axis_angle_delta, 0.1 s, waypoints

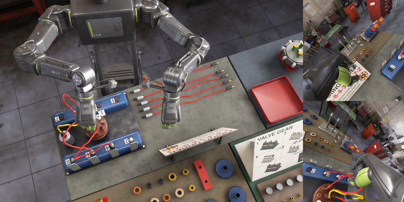R 594 -67 350, 1 -10 -100, 100 -3 1, 13, tips 15 28 124, 15 67 125, 7 44 74, -10 40 66, -22 39 59. L 606 218 318, -4 -9 -100, -100 9 3, 11, tips 15 -29 125, 15 -65 125, 6 -44 75, -10 -40 66, -21 -39 60. Base. Camera 998 121 1458, -39 5 -92, 11 99 0

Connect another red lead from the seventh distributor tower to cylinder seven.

right position: 0.0 -0.2 0.0; rotation: 0.91 0.16 0.39 0.4; gripper: 1.3; thumb: 0.0 0.0 0.0; index: 0.0 0.0 0.0; middle: 0.0 0.0 0.0; ring: 0.0 0.0 0.0; little: 0.0 0.0 -0.1
left position: 0.2 2.6 0.8; rotation: 0.92 -0.19 0.34 4.9; gripper: 1.1; thumb: 0.0 0.0 0.0; index: -0.1 0.0 0.0; middle: 0.0 0.0 0.0; ring: 0.0 0.0 0.0; little: 0.0 0.0 0.0
base: 0.0 0.1 0.0
